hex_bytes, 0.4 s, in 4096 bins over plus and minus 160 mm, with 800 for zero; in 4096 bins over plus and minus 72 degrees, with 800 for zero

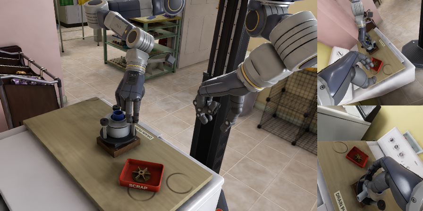R -44 423 665, 1 100 0, -17 0 -99, 17, tips 15 31 124, 24 61 125, 6 65 125, -10 43 57, -22 42 51. L 147 294 462, -1 100 0, 71 0 -71, 29, tips 15 -24 124, 24 -69 125, 6 -69 125, -10 -40 66, -21 -40 59. Base. Camera 567, 4 49 87, 100 -7 0

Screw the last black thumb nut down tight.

8037F67FD8037F3A61FAA800800800800800800800800800800800800800800800800800800800800800B1A800800800800800800800800800800800800800800800800800800
